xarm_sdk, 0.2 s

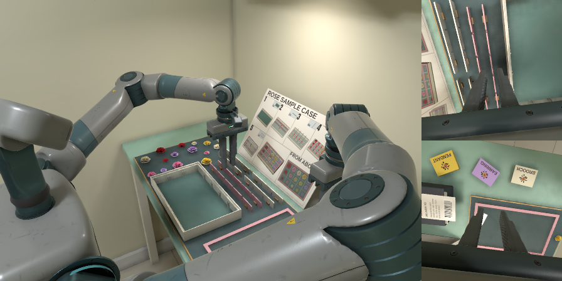R 627 -256 173, 0 0 -100, -99 13 0, 34. L 627 149 121, 0 0 -100, -99 14 0, 22. Base. Camera 76 -582 727, 48 73 -49, 82 -57 -5
right.set_servo_cartesian([627.0, -255.9, 172.7, -179.7, 0.2, -97.6])
right.set_gripper_position(224)
left.set_servo_cartesian([627.4, 149.3, 121.5, -180.0, 0.1, -98.0])
left.set_gripper_position(144)
base.move(0.0, 0.0, 0.0)

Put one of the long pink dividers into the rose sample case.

right.set_servo_cartesian([627.1, -255.9, 172.7, -179.7, 0.2, -97.6])
left.set_servo_cartesian([628.4, 150.3, 104.6, -180.0, 0.2, -98.0])
